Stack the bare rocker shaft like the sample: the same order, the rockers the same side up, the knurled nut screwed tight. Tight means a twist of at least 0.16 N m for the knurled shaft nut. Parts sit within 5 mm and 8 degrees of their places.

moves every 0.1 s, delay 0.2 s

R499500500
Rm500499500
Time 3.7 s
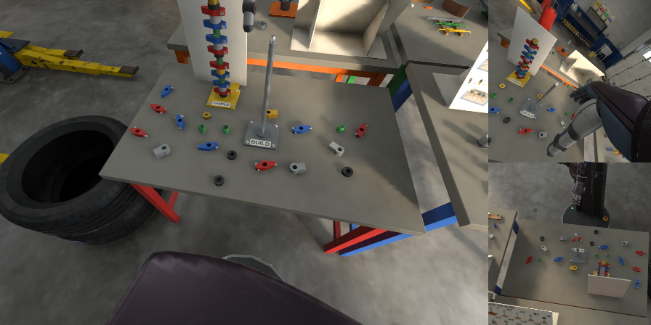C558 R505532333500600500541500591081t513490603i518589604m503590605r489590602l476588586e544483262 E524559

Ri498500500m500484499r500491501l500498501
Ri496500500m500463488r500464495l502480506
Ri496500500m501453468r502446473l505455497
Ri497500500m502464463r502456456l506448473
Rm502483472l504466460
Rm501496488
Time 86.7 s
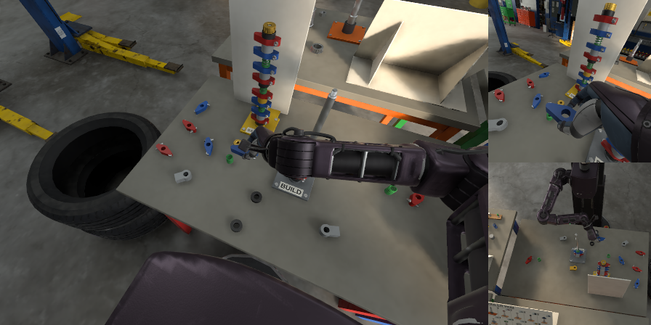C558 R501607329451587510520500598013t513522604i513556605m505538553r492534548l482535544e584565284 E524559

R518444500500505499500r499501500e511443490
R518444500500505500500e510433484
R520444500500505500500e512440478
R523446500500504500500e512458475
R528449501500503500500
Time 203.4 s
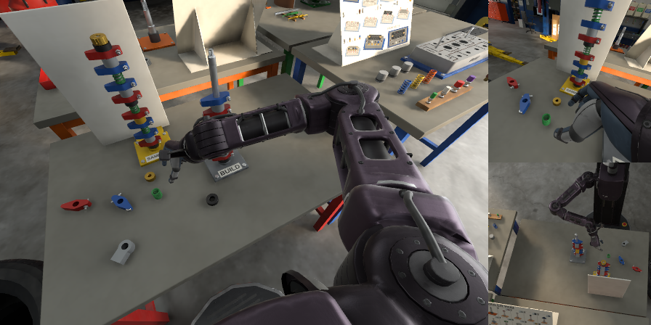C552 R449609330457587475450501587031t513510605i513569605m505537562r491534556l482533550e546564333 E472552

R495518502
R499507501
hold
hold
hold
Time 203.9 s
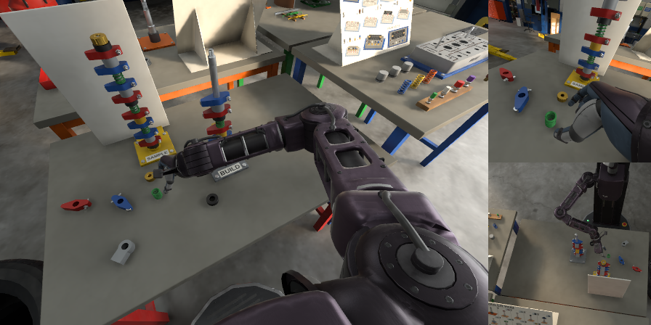C552 R442623331456587476452500588031t513510605i513569605m505537562r491534556l482533550e539573332 E472552

R499499499
R498500499t500505500i500495500
R491504495
R484511492t500505500i500495500e483507499
R482517491t500504500i500496500e480511497
R485520493t500502500e484513496
R492518495t501509499i501491499m500500499r500500498l500500499e491512496
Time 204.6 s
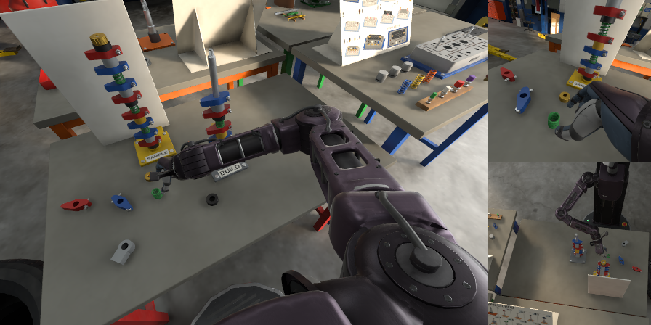C552 R439624330456587476452500588024t513514605i513564605m505537562r491534556l482533550e536575332 E472552

R497512497t500503500i500496500m500500501r500500499l501500500
R500506499t501511498i501489498m500500499r500500498l500501499
Rt499497500i499504500m500500501r500500501l500500501
Rl500500501
Rt499495501i499507501
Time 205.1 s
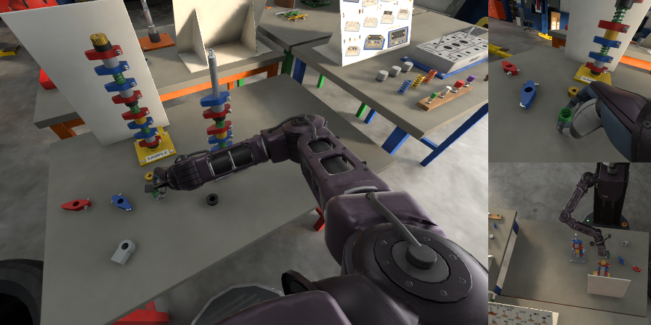C552 R435632329456587476452500588013t513521604i513556605m505536562r492534554l482533549e531579330 E472552

Ri500503501
Rt500499500i500500501
Ri500499500
R500499500t500501500
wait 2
R500500499
hold
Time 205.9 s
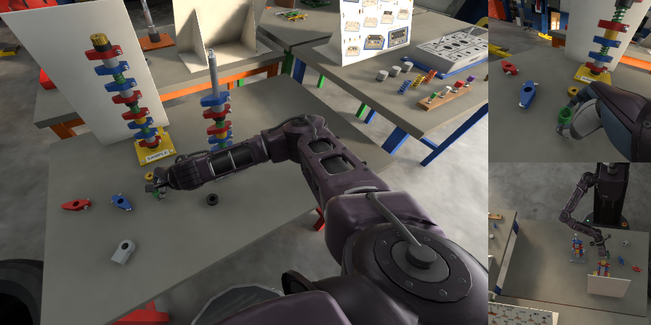C552 R435632329456587476452500588019t512518605i513561605m505537562r492534555l482533550e531579330 E472552

hold
Rt500505500i500494500
hold
Rt500506500i500494500
Rt500505500i500494500
Rt500501500i500498500
Rt501508497i502491497m500500499r500500499l500500499
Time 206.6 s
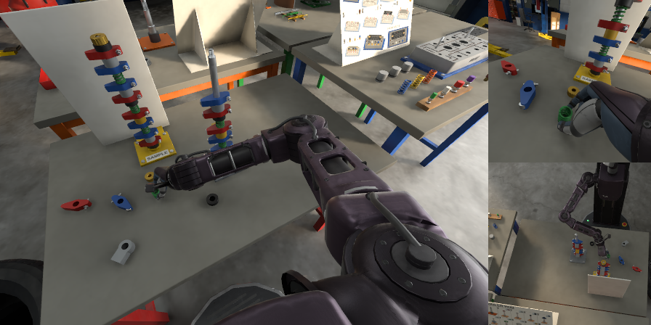C552 R436632329456587476452500588012t512522605i513556606m505537562r492534555l482533550e531579330 E472552

Rt502516495i503483494m500500497r500500497l501500498
Rt502521492i503479492
R499498499i503481493m500500497l501500498
R499495498t502521493i503480493m500500497r500500498l501500498
R500489498r500500498
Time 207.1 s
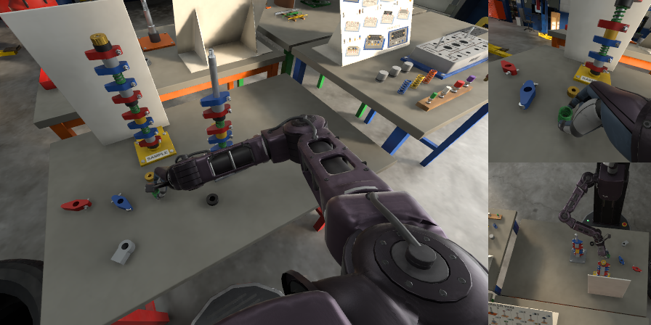C552 R436632329456587476452500588009t513524604i513554605m505537560r492534553l483533548e532579330 E472552

R500482498i503480492m500500497r500500498l500500498
R500475499
R501471500t503520493i503480492m500500497r500500498l500500498
R504463503e507475507
R508454506t506520494m500500498r500501498l500501498e511467508
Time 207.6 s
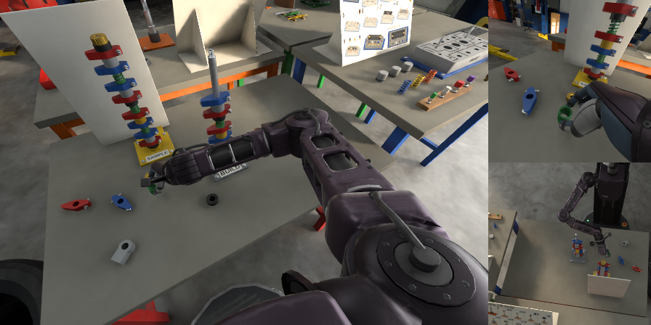C552 R436624329456587476452500588008t510525604i518553606m505537556r492533551l482533546e532576332 E472552

R512447509500501500500e515463507
R514445511e518463505
R513444512t504521493m500501499r500501499l500501499
R510443512
R508443512
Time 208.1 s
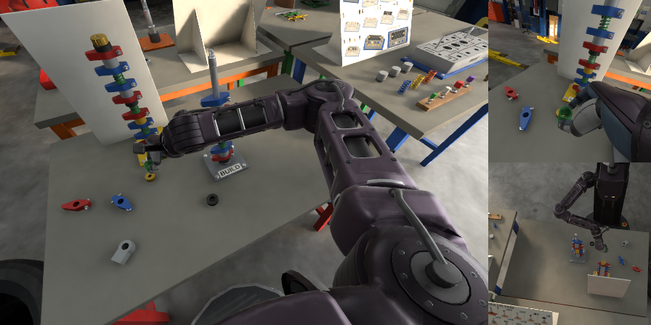C552 R441601333456587477453500588009t513524605i513553605m505537554r492534548l482534544e537562335 E472552

R507443513
R507443513r500501499l500501500e508466497
R508443513
R512444514
R517447515
